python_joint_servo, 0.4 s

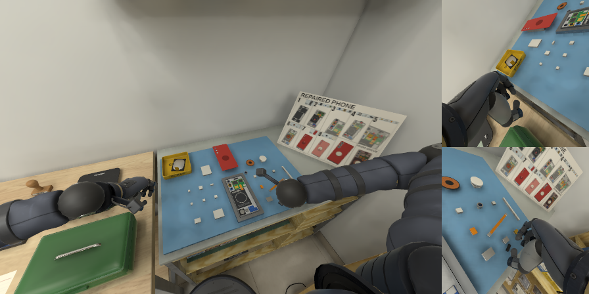R joints 87 68 -121 142 36 -102 141, 348 -334 922, 2 -4 -100, 50 -87 4, 10, tips 17 29 107, 18 65 107, 6 43 74, -10 40 66, -22 39 60. L joints 82 63 -98 133 46 -57 57, 440 168 969, 0 0 -100, -90 43 0, 6, tips 18 -32 106, 18 -61 108, 7 -43 74, -10 -40 66, -21 -39 59. Torso joints 741. Base. Camera 131 -20 1458, 71 -18 -68, -24 -97 0
right.servo_j([1.517, 1.191, -2.116, 2.481, 0.635, -1.774, 2.463])
right.gripper.move(0.010)
right.move_thumb(0.017, 0.029, 0.107)
right.move_index(0.018, 0.065, 0.107)
right.move_middle(0.006, 0.043, 0.074)
right.move_ring(-0.010, 0.040, 0.066)
right.move_little(-0.022, 0.039, 0.060)
left.servo_j([1.433, 1.100, -1.719, 2.322, 0.800, -1.002, 0.994])
left.gripper.move(0.006)
left.move_thumb(0.018, -0.032, 0.106)
left.move_index(0.018, -0.061, 0.108)
left.move_middle(0.007, -0.043, 0.074)
left.move_ring(-0.010, -0.040, 0.066)
left.move_little(-0.021, -0.039, 0.059)
torso.move(0.741)
base.move(0.000, 0.000, 0.000)

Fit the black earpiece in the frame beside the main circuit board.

right.servo_j([1.453, 1.169, -2.140, 2.438, 0.567, -1.736, 2.487])
right.move_middle(0.007, 0.043, 0.075)
right.move_little(-0.021, 0.039, 0.059)
left.move_middle(0.007, -0.044, 0.073)
left.move_ring(-0.010, -0.040, 0.065)
left.move_little(-0.021, -0.039, 0.060)
